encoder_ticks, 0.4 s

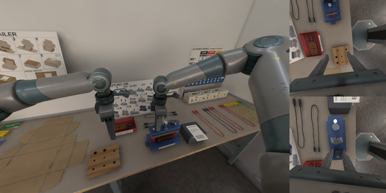R joints 125 36 -126 120 -71 66 170, 514 -188 946, 0 0 -100, -99 17 0, 36. L joints 100 24 -83 114 102 -97 4, 498 51 998, 0 0 -100, -100 -5 0, 76. Torso joints 627. Base. Camera 144 -22 1377, 84 -20 -50, -24 -97 0
3470,2460,618,3410,1241,2801,3986,36,3180,2324,1108,3346,3214,950,2095,76,627,0,0,2048

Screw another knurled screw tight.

3456,2474,658,3409,1240,2838,3727,36,3180,2324,1108,3346,3214,950,2095,76,627,0,0,2048
